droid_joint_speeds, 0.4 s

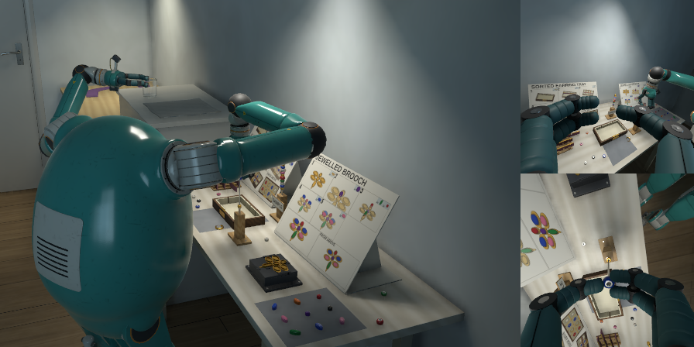R joints 91 43 -65 105 -88 96 123, 410 -54 205, 1 0 -100, -75 67 -1, 6, tips 0 -13 129, 12 11 131, -12 10 130. L joints 34 61 30 80 -56 88 -131, 471 410 436, 47 -88 -8, -88 -47 11, 21, tips 0 20 129, 12 -18 130, -12 -18 130. Torso joints 483. Base. Camera -928 -1116 846, 76 56 -34, 60 -80 2

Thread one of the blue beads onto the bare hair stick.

[-0.02, 0.00, -0.02, 0.00, -0.03, -0.02, 0.00, 0.97, 0.000, 0.000, 0.000, 0.000, 0.000, 0.000, 0.000, 0.000, 0.000, 0.00, 0.00, 0.00, 0.00, 0.00, 0.00, 0.00, 0.84, 0.000, 0.000, 0.000, 0.000, 0.000, 0.000, 0.000, 0.000, 0.000, 0.000, 0.000, 0.000, 0.000]
